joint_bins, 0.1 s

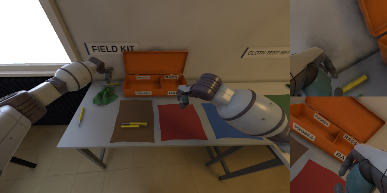R joints 60 54 -43 129 37 -87 54, 625 -216 963, 0 0 -100, 100 2 0, 10, tips 24 36 133, 26 79 135, 9 54 92. L joints 89 37 -69 61 51 -54 33, 972 323 874, 0 0 -100, -100 -8 0, 13, tips 24 -35 133, 26 -82 135, 8 -55 93. Torso joints 481. Base. Head 0 45. Camera 196 0 1447, 71 0 -71, 0 -100 0

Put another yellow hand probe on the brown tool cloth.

128 128 128 128 128 128 128 21 128 128 128 128 128 128 128 128 128 128 128 128 128 128 129 128 28 128 128 128 128 128 128 128 128 128 128 128 128 128 128 128
